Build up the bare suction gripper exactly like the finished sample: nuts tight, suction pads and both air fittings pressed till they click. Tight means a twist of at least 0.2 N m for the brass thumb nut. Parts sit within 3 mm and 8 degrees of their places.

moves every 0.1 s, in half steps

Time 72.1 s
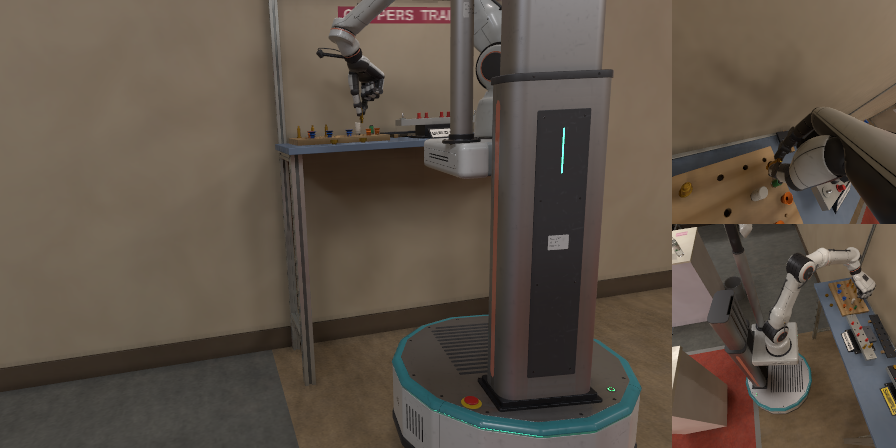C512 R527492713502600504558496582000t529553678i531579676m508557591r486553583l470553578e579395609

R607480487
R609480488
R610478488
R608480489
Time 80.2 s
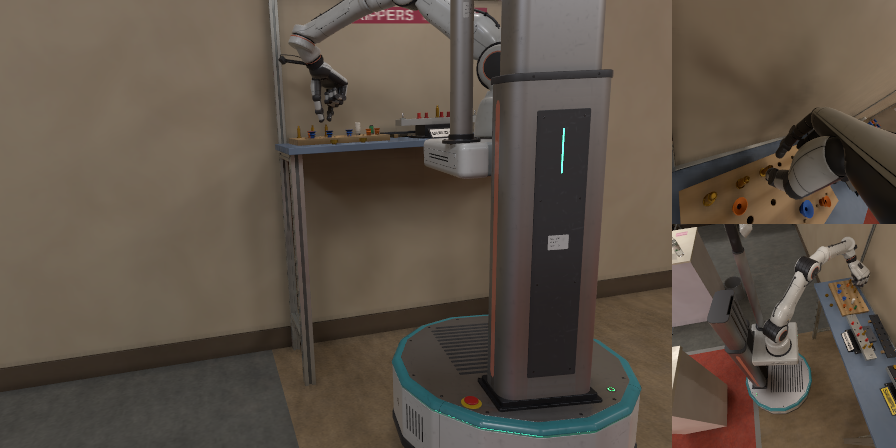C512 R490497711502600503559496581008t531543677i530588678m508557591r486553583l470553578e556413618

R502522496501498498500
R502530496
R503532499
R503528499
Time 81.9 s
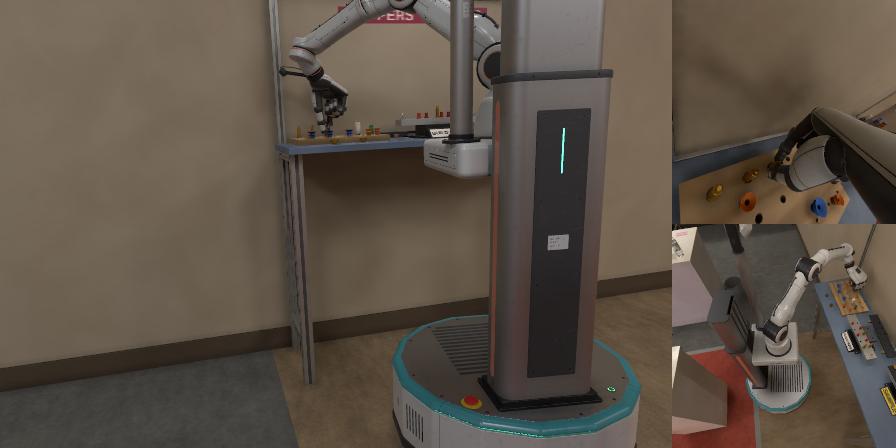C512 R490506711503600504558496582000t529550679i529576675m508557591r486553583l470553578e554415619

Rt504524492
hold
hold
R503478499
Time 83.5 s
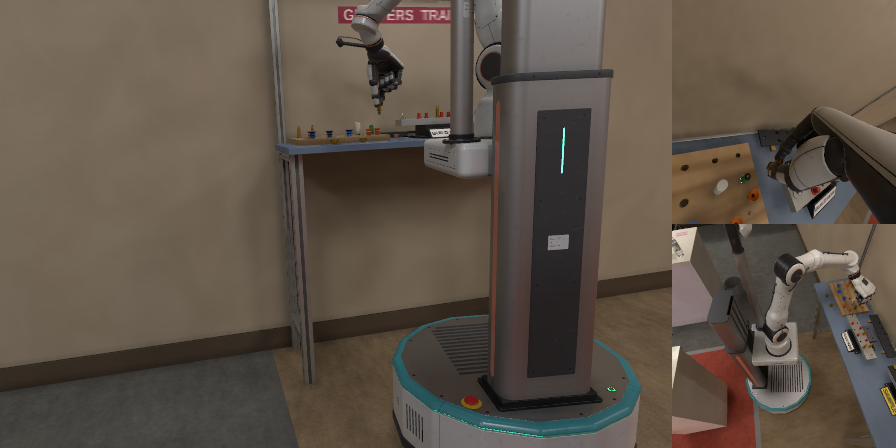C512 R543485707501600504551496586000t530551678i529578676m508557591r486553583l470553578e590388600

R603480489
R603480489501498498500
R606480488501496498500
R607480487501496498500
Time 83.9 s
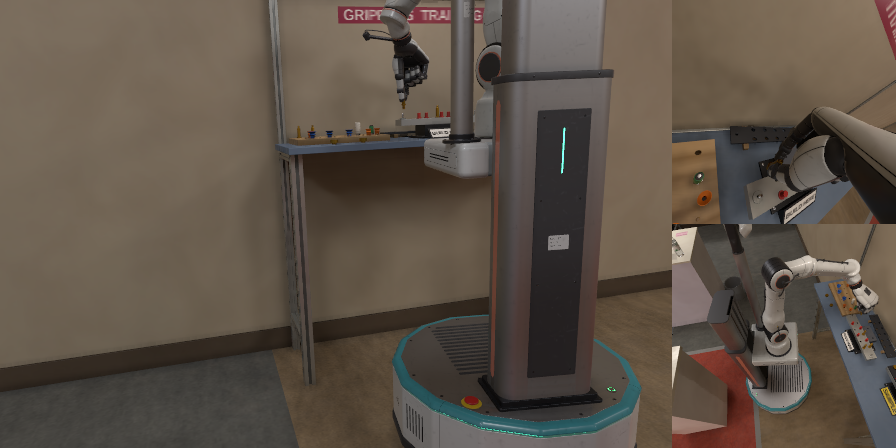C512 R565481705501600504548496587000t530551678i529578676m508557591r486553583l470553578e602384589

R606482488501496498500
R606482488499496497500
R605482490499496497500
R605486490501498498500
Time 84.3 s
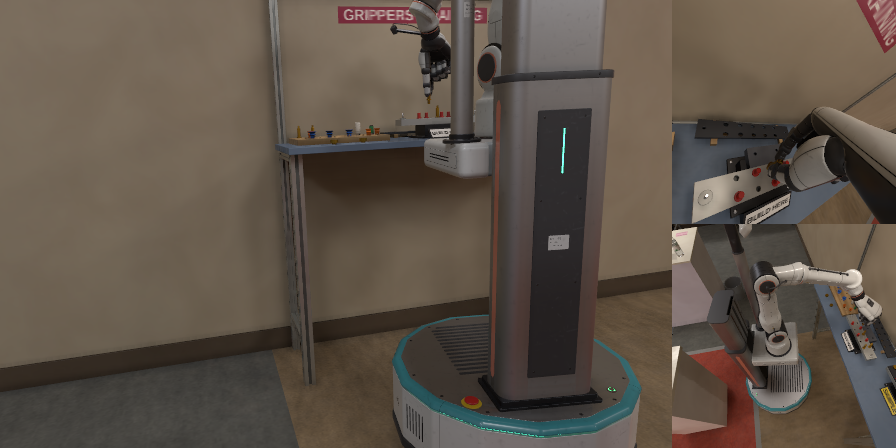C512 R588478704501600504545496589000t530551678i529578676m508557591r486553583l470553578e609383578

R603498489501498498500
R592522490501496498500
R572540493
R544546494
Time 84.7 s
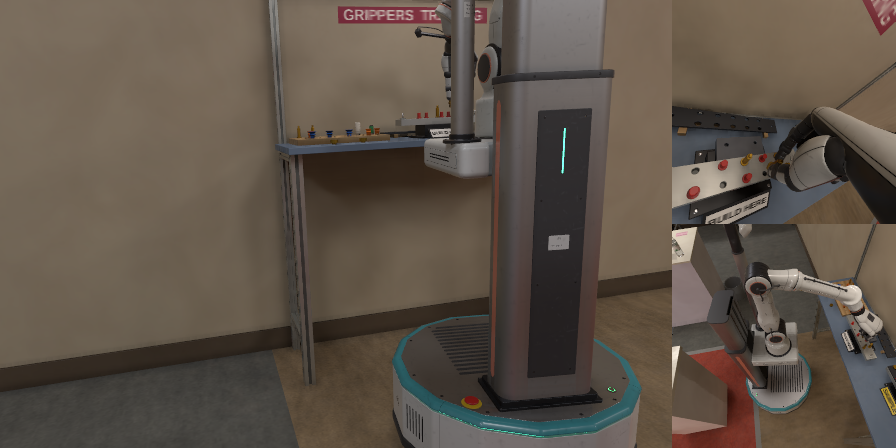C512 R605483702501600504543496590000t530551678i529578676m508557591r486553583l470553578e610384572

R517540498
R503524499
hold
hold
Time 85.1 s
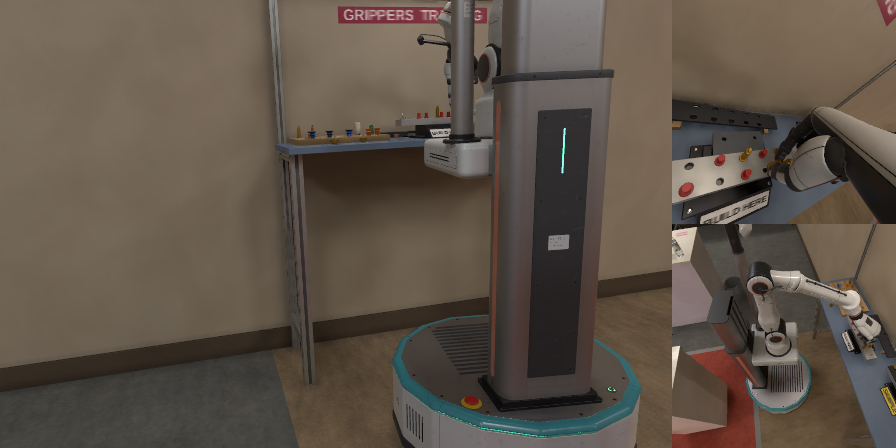C512 R606488702502600504543496590000t530551678i529578676m508557591r486553583l470553578e610383574

hold
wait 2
R500500500
hold
hold
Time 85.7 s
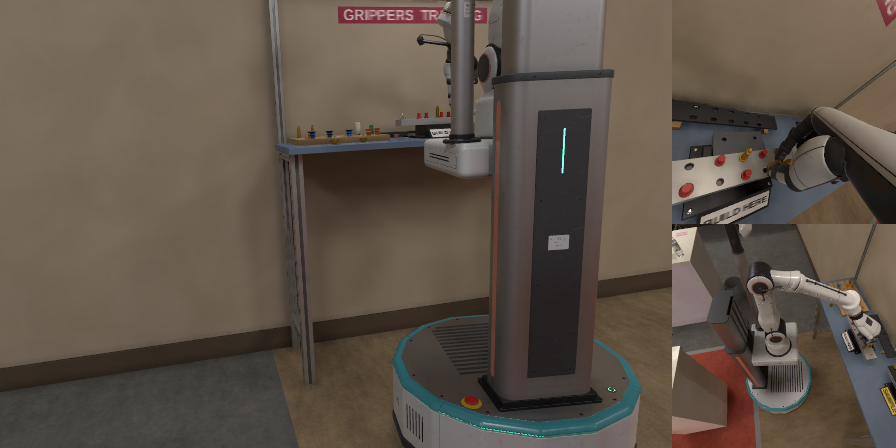C512 R606488702502600504543495590000t530551678i529578676m508557591r486553583l470553578e610383574

R500498500
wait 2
R500502500497500501500
R499506502494500503500
R501510503491500504500
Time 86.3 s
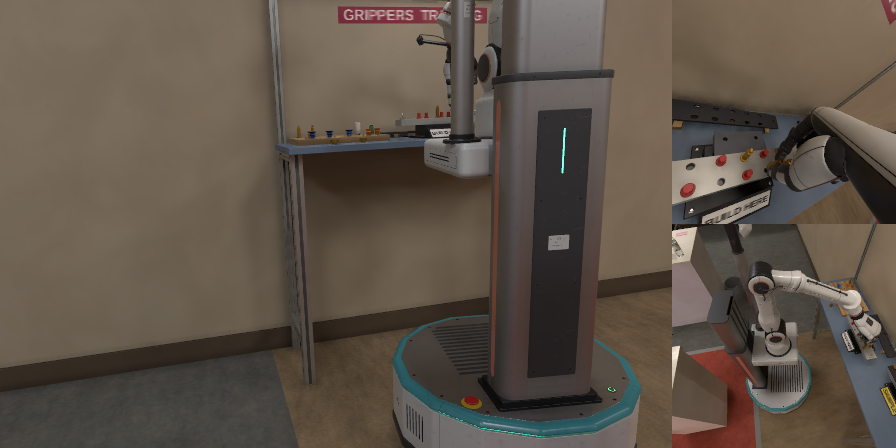C512 R606488702501600502543498590000t530551678i529578676m508557591r486553583l470553578e609383575

R501510503491500504500
R502510501495500502500
R501510498
R501510498
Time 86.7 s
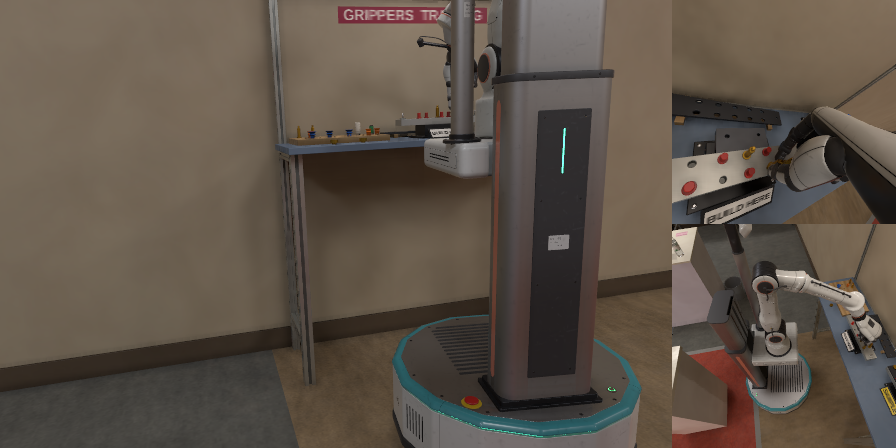C512 R606491703500600497543503590000t530551678i529578676m508557591r486553583l470553578e609383579

R500510500
R502510501
R503510499
R501508498
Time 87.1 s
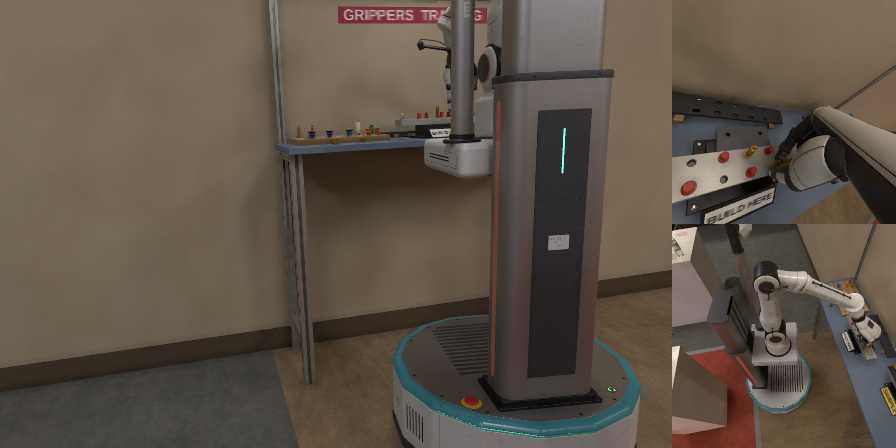C512 R606494703500600497543503590000t530551678i529578676m508557591r486553583l470553578e609383580

hold
hold
Rt499500500i500492498
Rt506486499i499507500
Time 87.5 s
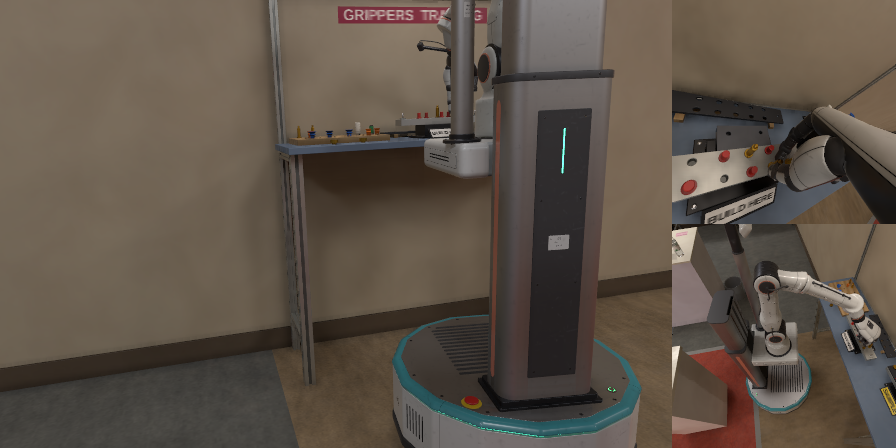C512 R606494703500600498543502590000t530551678i529578676m508557591r486553583l470553578e609383580

Rt511489498i498507500
Rt514492496i497507500
Rt502495499i500507500
Rt493500501i502505501
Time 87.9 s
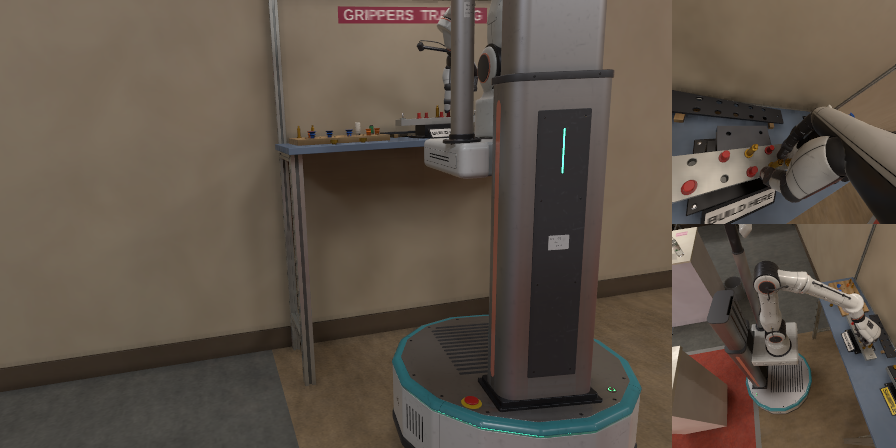C512 R606494703500600498543502590010t542539675i527585676m508557591r486553583l470553578e609383580

Rt490503502i503503502
Rt493505501i502500502
hold
hold
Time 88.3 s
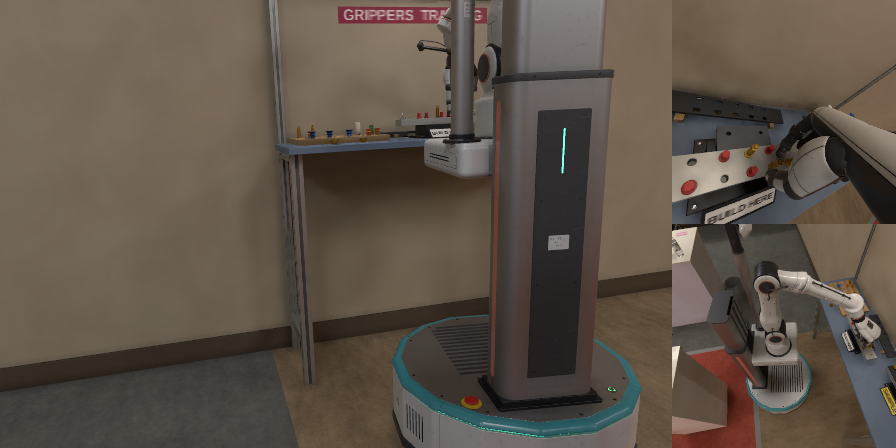C512 R606494703500600498543502590008t531543677i530588678m508557591r486553583l470553578e609383580

Rt499501500
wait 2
R501480498
R498462499
R481444501
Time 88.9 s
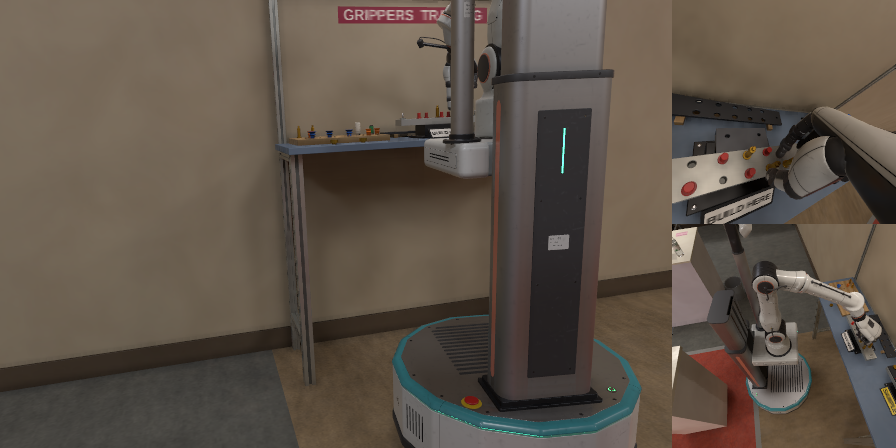C512 R606490703500600498543502590008t530543677i530588678m508557591r486553583l470553578e609383578

R459440501
R431456502
R408480503
R394498503500500500500
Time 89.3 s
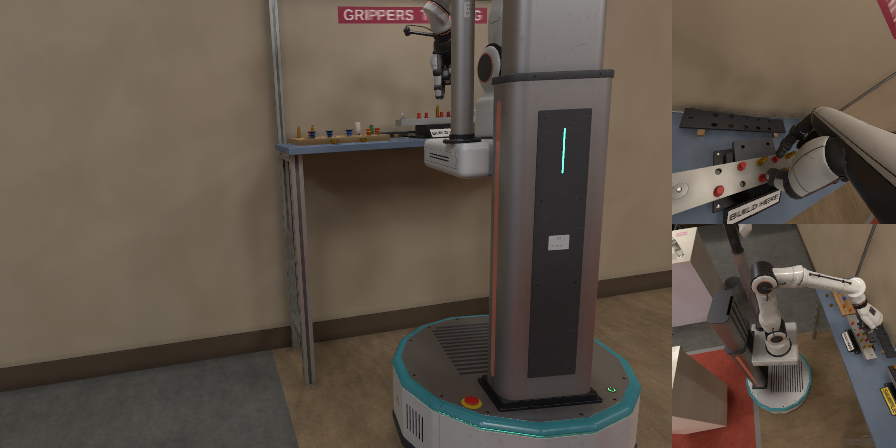C512 R592481703500600498544502590008t530543677i530588678m508557591r486553583l470553578e609383578

R394504503
R395506501500498500500
R395506501
R395506501502498501500
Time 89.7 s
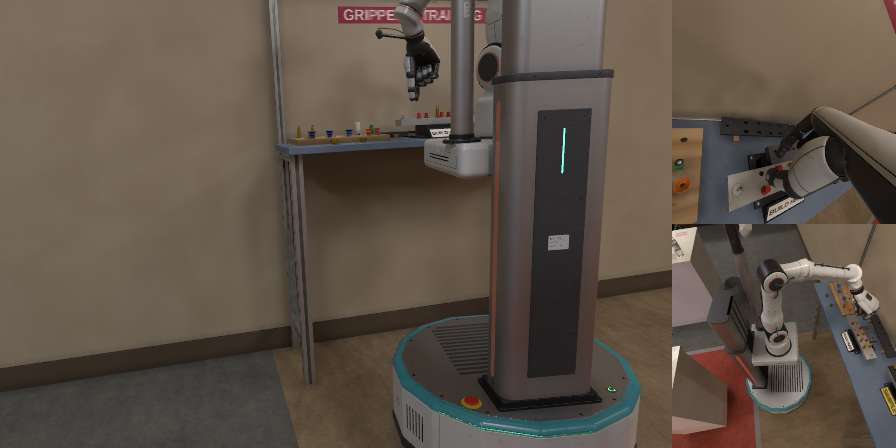C512 R569482703501600499544500590008t530543677i530588678m508557591r486553583l470553578e605384585

R396508504
R396508504
R397506502501500503500
R397506502
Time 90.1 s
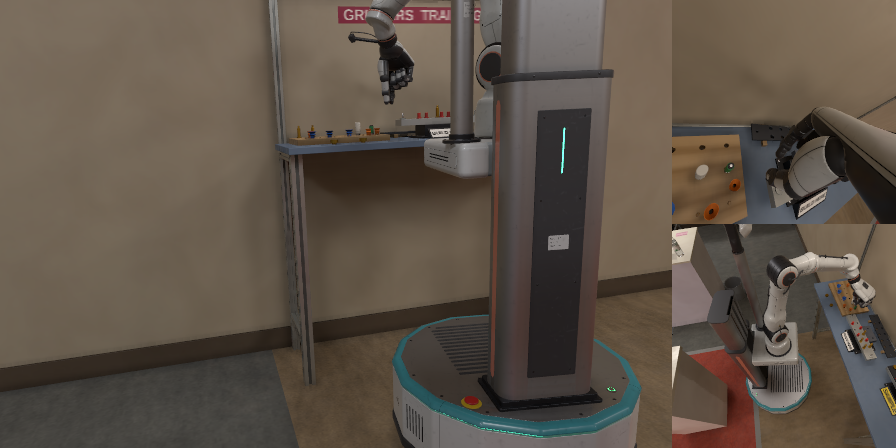C512 R546484704501600500543499590008t530543677i530588678m508557591r486553583l470553578e596386594

R395506501
R399506503502498501500
R399504503
R397506502
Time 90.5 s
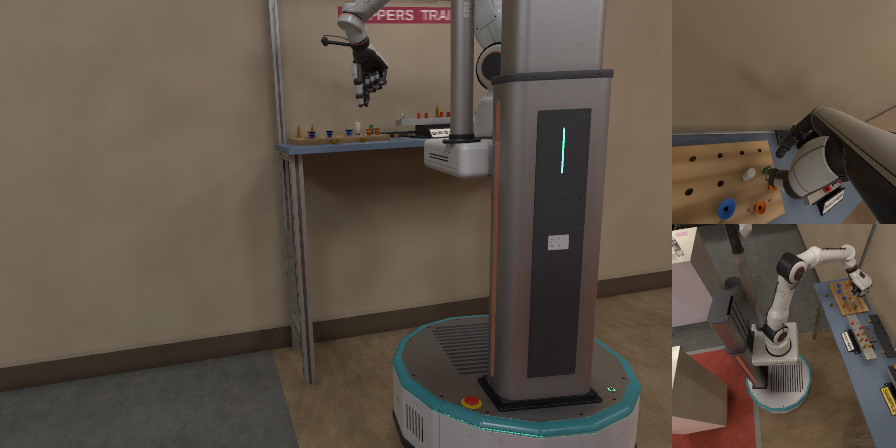C512 R523485704502600502543498590008t530543677i530588678m508557591r486553583l470553578e584390602

R399506503502500501500
R399506503
R397504502
R397504502
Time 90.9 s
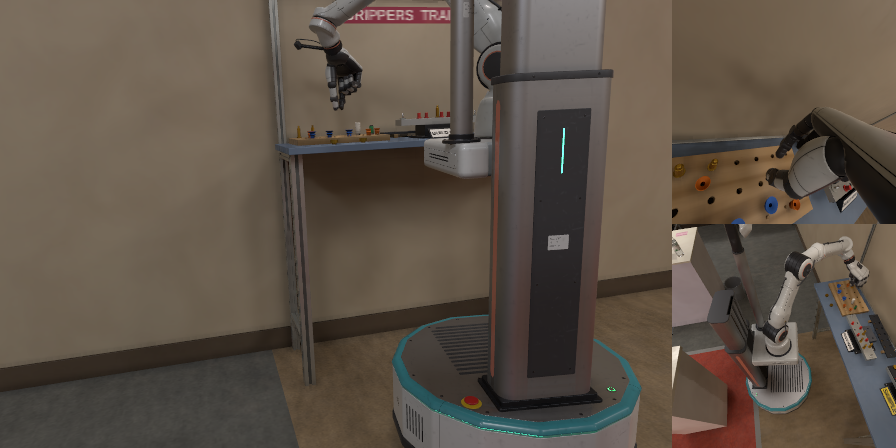C512 R500487704502600502544497590008t530543677i530588678m508557591r486553583l470553578e569399609

R397506502502498501500
R397508502
R399512503504500502500
R406522502
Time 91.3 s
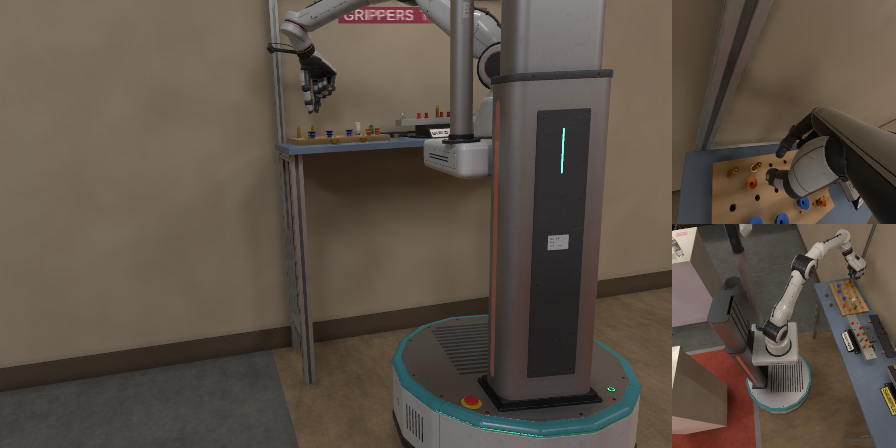C512 R478489705503600503544496590008t530543677i530588678m508557591r486553583l470553578e553413614

R418532501
R450536501
R481532501
R497518501
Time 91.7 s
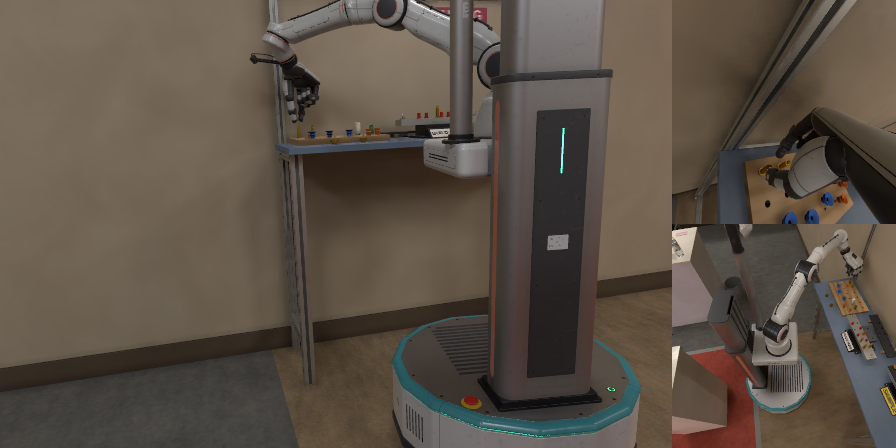C512 R465497705503600503544496590008t530543677i530588678m508557591r486553583l470553578e543427617

hold
hold
hold
hold
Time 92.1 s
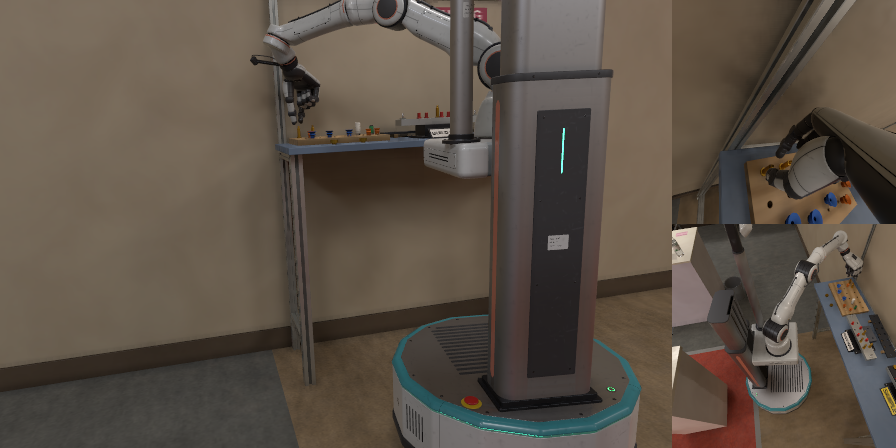C512 R465497705502600504543496590008t530543677i530588678m508557591r486553583l470553578e543427617

hold
R504496497
hold
R504496497
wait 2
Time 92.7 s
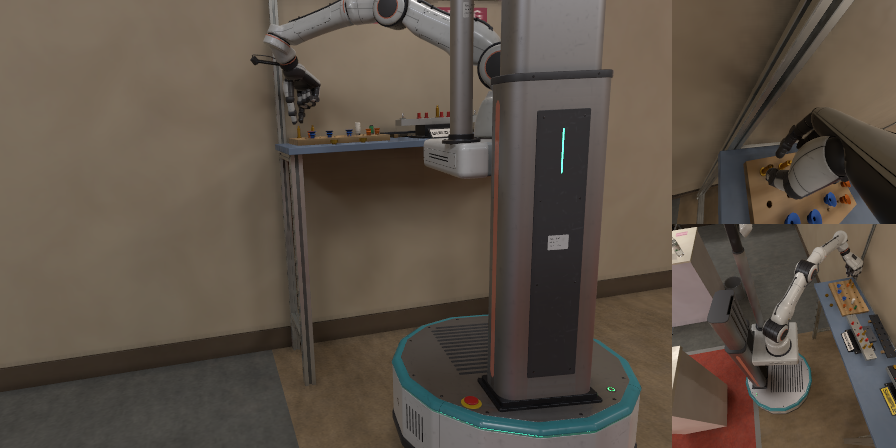C512 R465497705502600504543496590008t530543677i530588678m508557591r486553583l470553578e544426617

R504508497
R504520497
R504528497
R504530497
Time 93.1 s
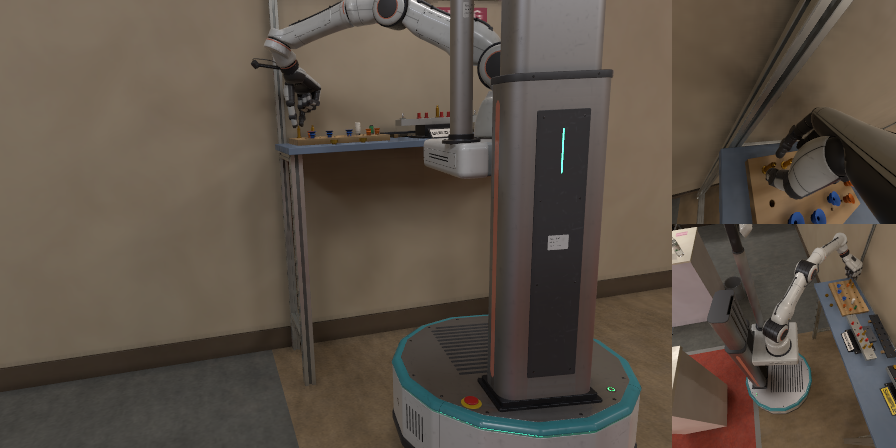C512 R466501705502600504543496590008t530543677i530588678m508557591r486553583l470553578e543426617

R503528499
R501522498
R502512496
hold
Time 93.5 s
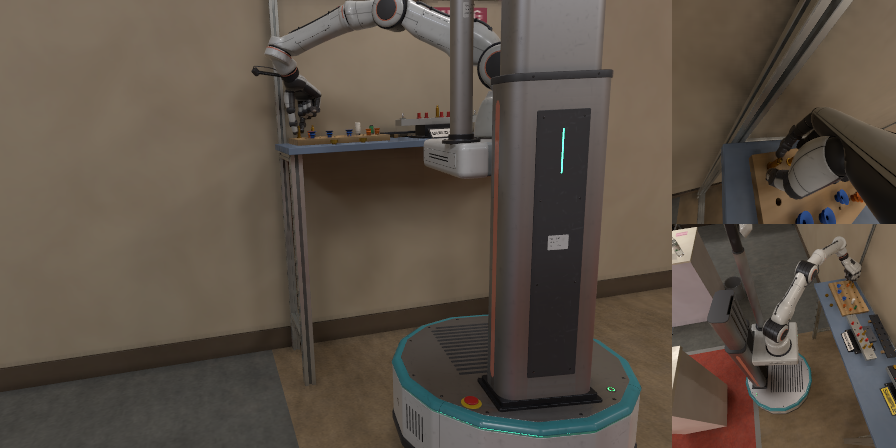C512 R466507704502600504543496590008t530543677i530588678m508557591r486553583l470553578e543427617

hold
R503496499
Rt500510500i500493500
Rt500511500i500488497
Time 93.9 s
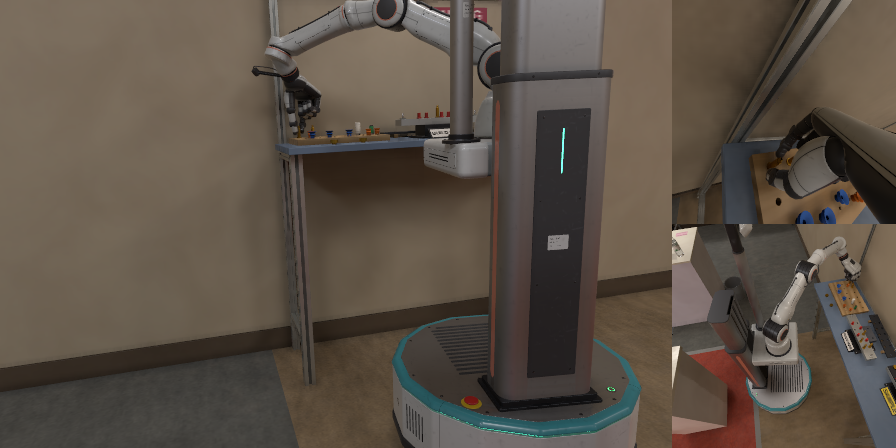C512 R466506705502600504543496590006t530545677i530587678m508557591r486553583l470553578e543427617

Ri500487497
Ri499486495
Rt499507498i499486494
Rt499512497i499485493
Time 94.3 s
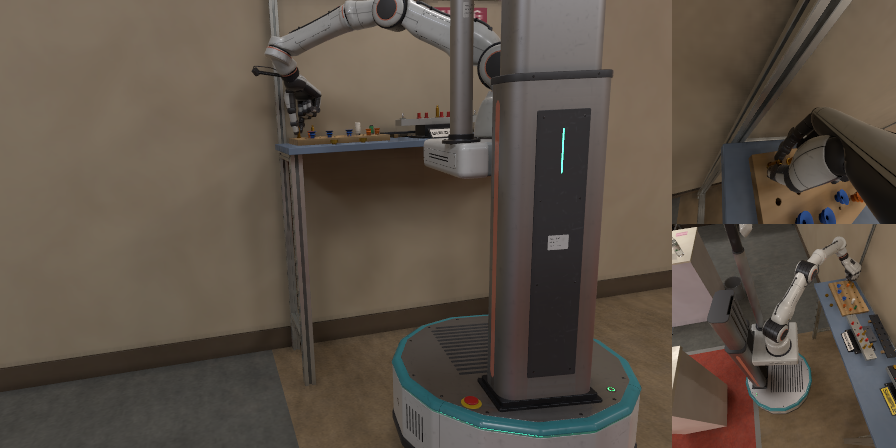C512 R466506705502600504543496590000t530549678i530577676m508557591r486553583l470553578e543427617

Rt499518495i499485493
Rt500523493i499485493
Rt502526491
Rt504528490
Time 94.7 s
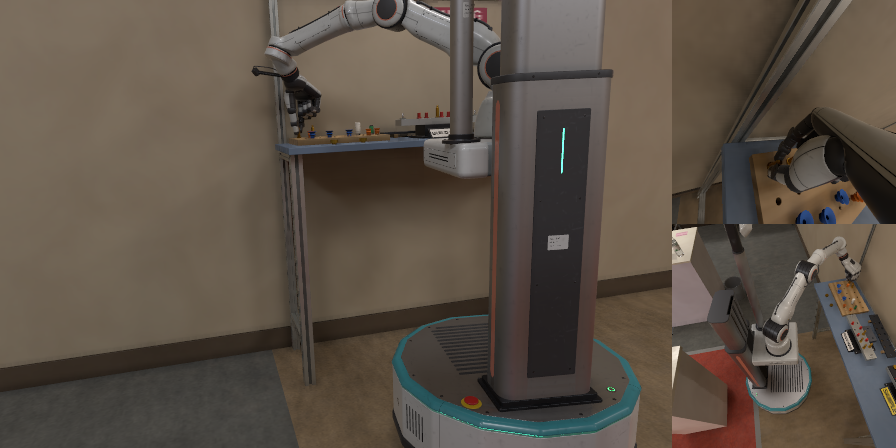C512 R466506704502600504543496590000t530550678i531577675m508557591r486553583l470553578e543427617

hold
hold
R503480499
R505458498
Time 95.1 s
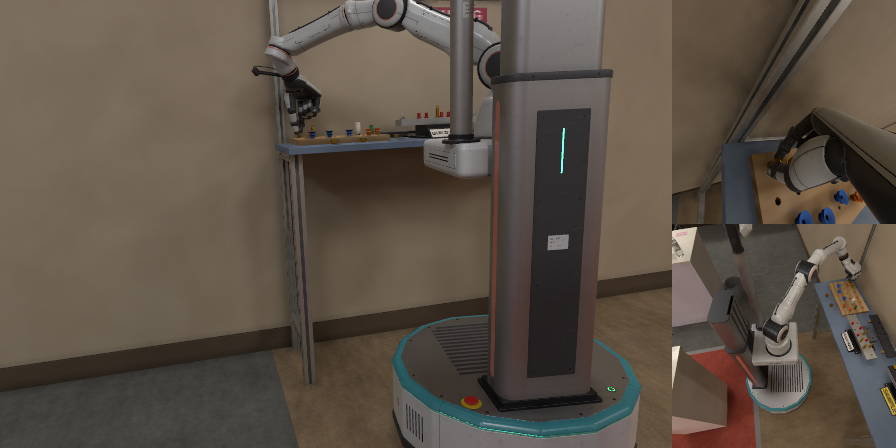C512 R466505705502600504543496590000t531552677i531579676m508557591r486553583l470553578e543427617

R522434496
R544424494
R570432492
R592452490
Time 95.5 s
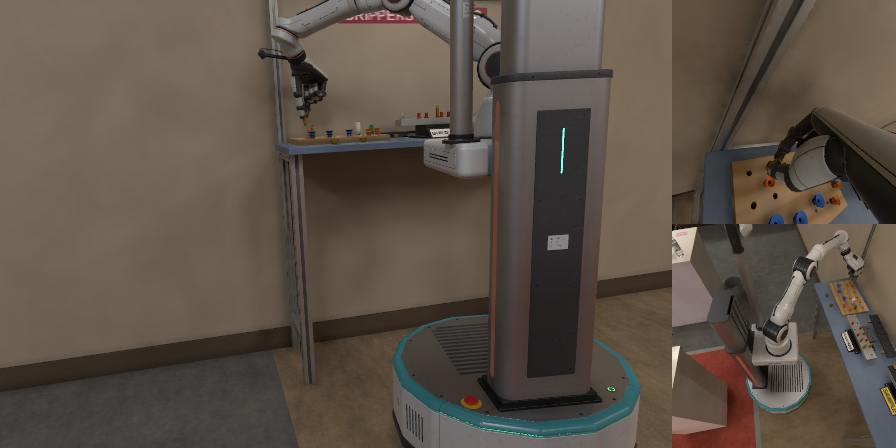C512 R474491704501600504543496590000t532553677i531579676m508557591r486553583l470553578e551415614

R603470489
R606480488
R608484489501500498500
R609486490
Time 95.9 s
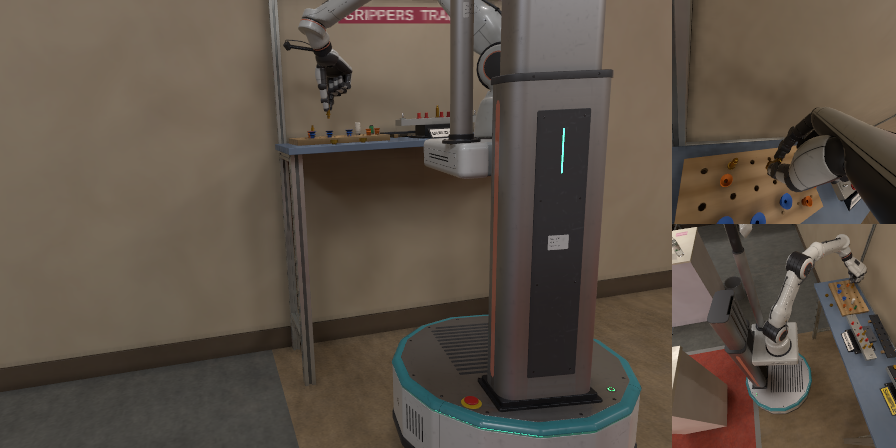C512 R497487703501600505543495590000t532553677i531579676m508557591r486553583l470553578e568399608

R608486489
R609488488
R608488489
R608488489
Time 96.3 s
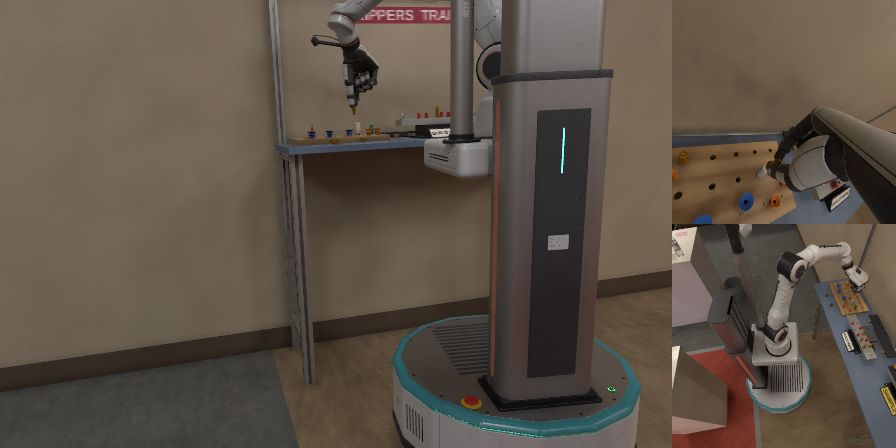C512 R520485701501600505543495590000t532553677i531579676m508557591r486553583l470553578e584390600

R608486489
R608486489
R605486490
R607488491
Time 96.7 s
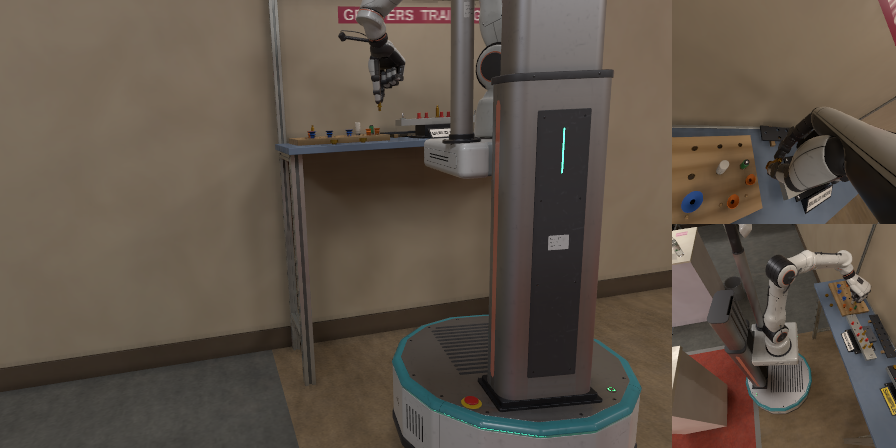C512 R543482699501600504543496590000t532553677i531579676m508557591r486553583l470553578e598385591

R609488490
R608488489
R608490489
R607496491
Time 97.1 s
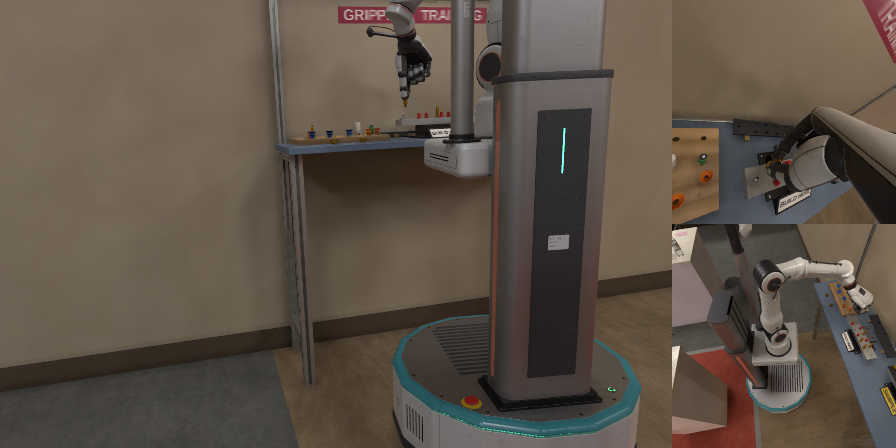C512 R566480698501600504543496590000t532553677i531579676m508557591r486553583l470553578e608383580

R600510492
R588522492
R557532494
R524532497
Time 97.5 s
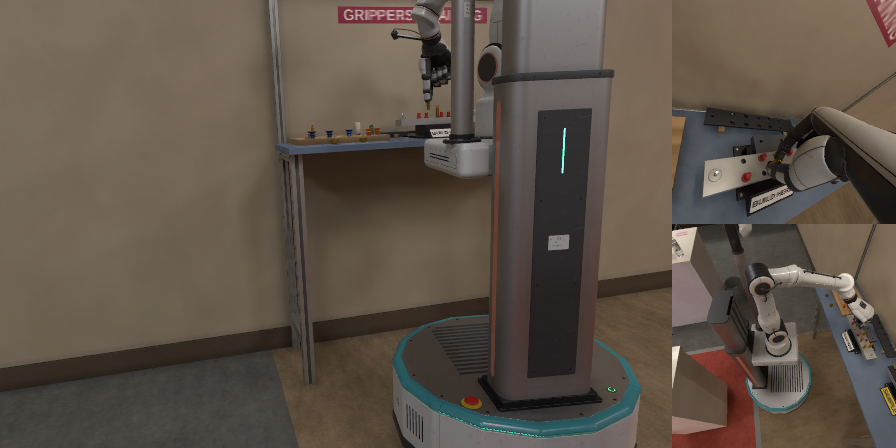C512 R584484697501600504543496590000t532553677i531579676m508557591r486553583l470553578e611384573

R505524498
hold
hold
hold
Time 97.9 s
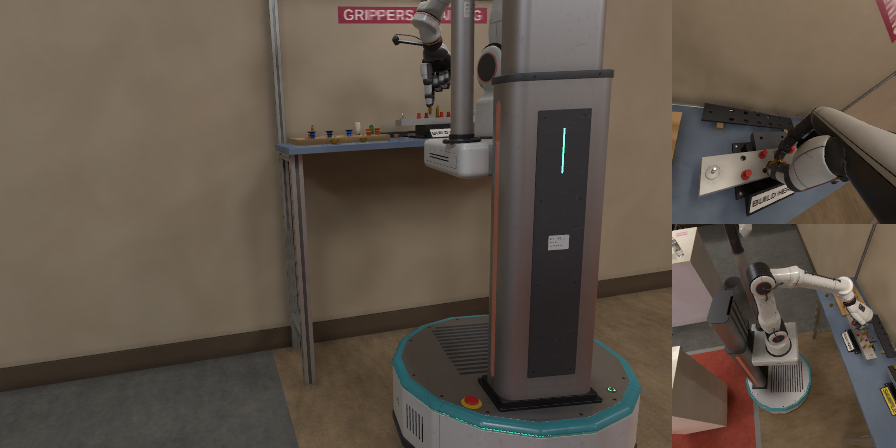C512 R585487697502600504543495590000t532553677i531579676m508557591r486553583l470553578e610383574

hold
hold
hold
R500500500
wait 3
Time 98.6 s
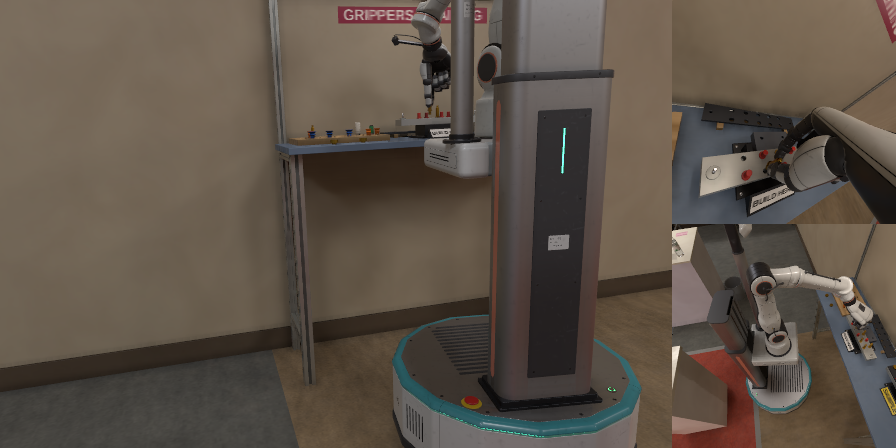C512 R585488697502600504543495590000t532553677i531579676m508557591r486553583l470553578e610383574

R503502499499500502500
R503506499496500503500
R502508501494500503500
R502508501495500502500
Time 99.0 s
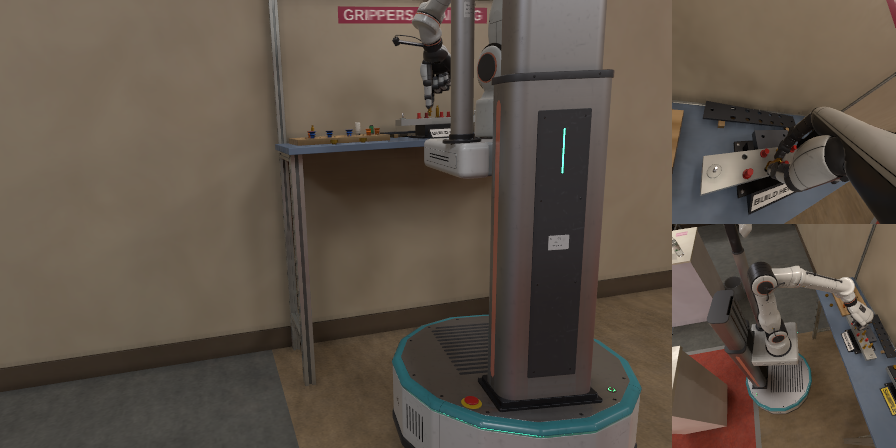C512 R585489697500600501543499590000t532553677i531579676m508557591r486553583l470553578e610383576

R503510499
R503510499
R503510499
R503510499
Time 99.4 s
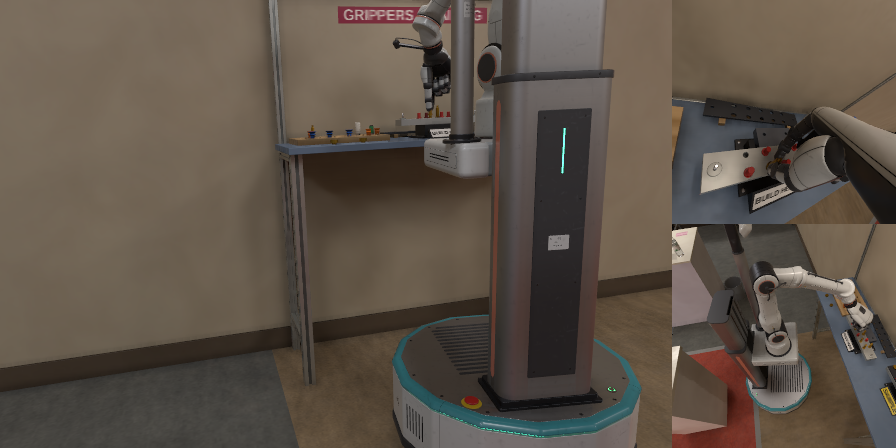C512 R585492697501600500543499590000t532553677i531579676m508557591r486553583l470553578e609383577

R501512498
R500510500
R500506500
hold
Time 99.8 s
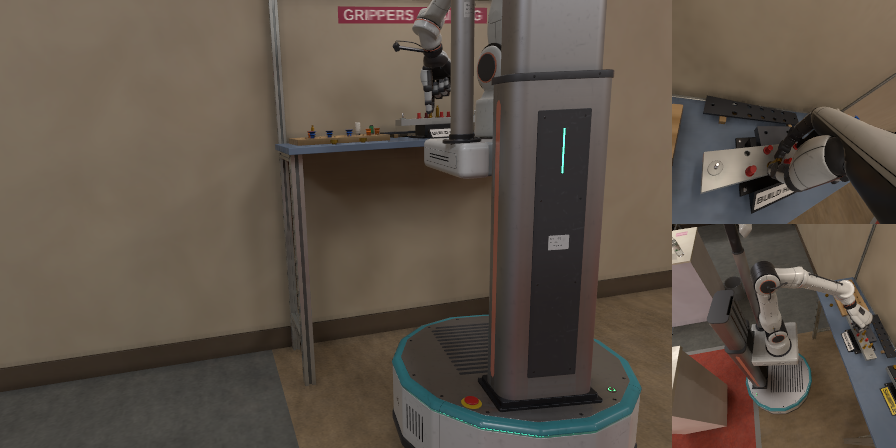C512 R585494697501600500543499590000t532553677i531579676m508557591r486553583l470553578e609383578

hold
Rt500496500i499496498
Rt505487499i499507500
Rt509490497
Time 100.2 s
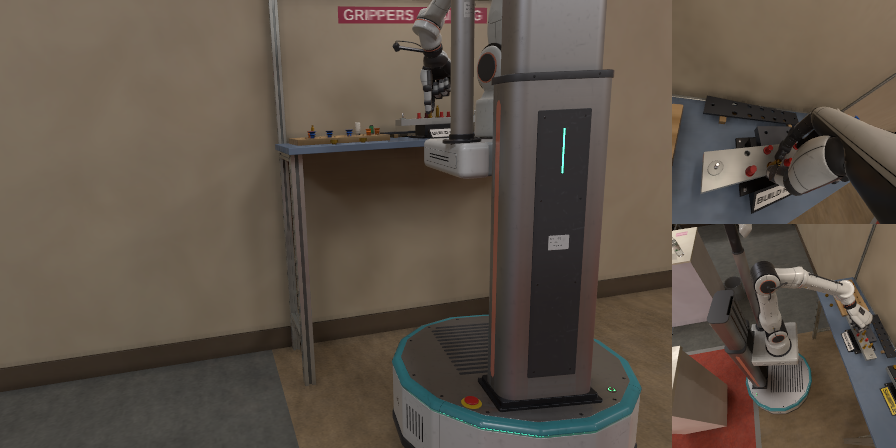C512 R585494697501600501543499590002t534545677i530581675m508557591r486553583l470553578e609383578

Rt510490497i499508500
R503500499t499495500i500508500
Rt493500502i500504501
Rt491503502i501501502
